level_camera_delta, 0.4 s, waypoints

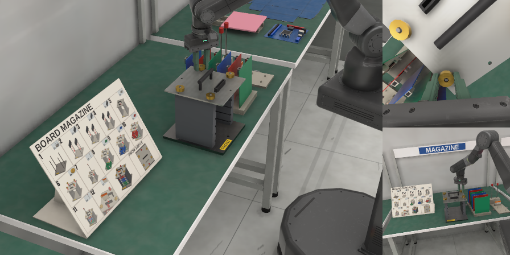R 36 891 1725, 0 100 0, -88 0 -47, 27. Base. Camera 1906, 0 55 83, 100 0 0

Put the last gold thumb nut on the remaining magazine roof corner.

R500502500500586501495 B500500500
